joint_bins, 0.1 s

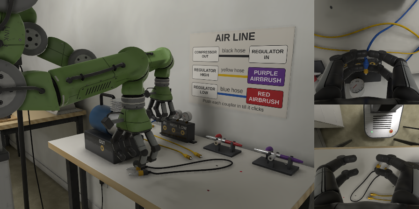R joints 0 -56 32 125 136 125 46, 212 -199 77, 0 0 -100, 0 100 0, 40, tips 18 -28 130, 18 28 131, -18 28 131, -18 -28 131. L joints -21 11 40 47 41 -124 -30, 538 32 83, -1 5 -100, 6 100 5, 0, tips 19 9 131, 18 -5 131, -18 -12 129, -18 10 129. Torso joints 822. Base. Camera -195 -702 362, 68 70 -20, 72 -70 0

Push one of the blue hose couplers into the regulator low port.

128 128 128 128 128 128 128 81 128 128 128 128 128 128 128 128 128 128 128 128 121 135 120 122 123 139 131 0 128 128 128 128 128 128 128 128 128 128 128 128 128 128 128 128
